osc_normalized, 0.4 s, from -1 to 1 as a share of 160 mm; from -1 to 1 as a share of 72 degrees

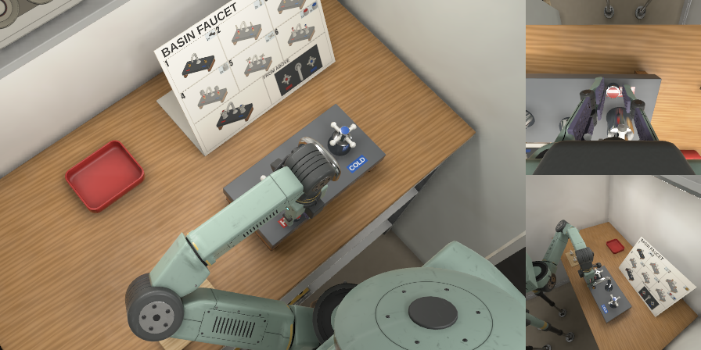R 464 -100 92, 0 0 -100, -1 100 0, 30. Base. Camera 222 269 1328, 27 -28 -92, -64 -77 5

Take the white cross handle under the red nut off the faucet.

[0.011, 0.005, 0.048, 0.000, 0.000, 0.000, -0.37, 0.000, 0.000, 0.000]
